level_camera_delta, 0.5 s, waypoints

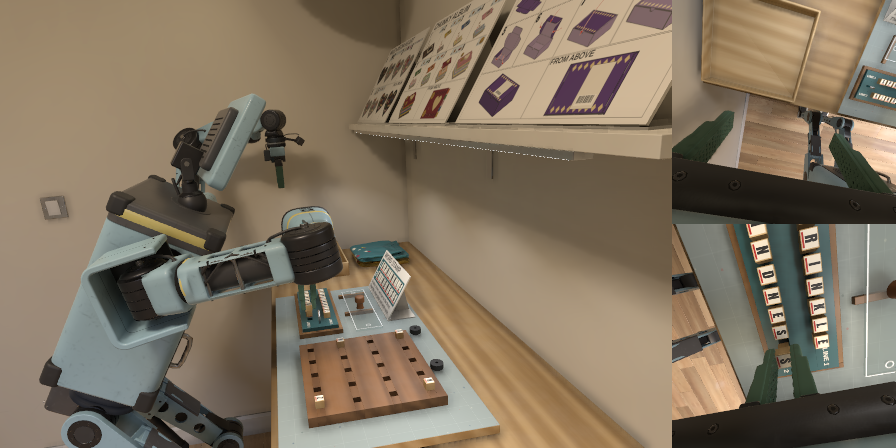R -110 470 1046, -1 100 0, 99 1 17, 16. L -208 203 1472, 0 100 0, 16 0 -99, 110. Base. Camera 554, -2 24 97, 100 8 0

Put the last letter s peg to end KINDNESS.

R500504500500502500484 L500499499500500500500 B500500500
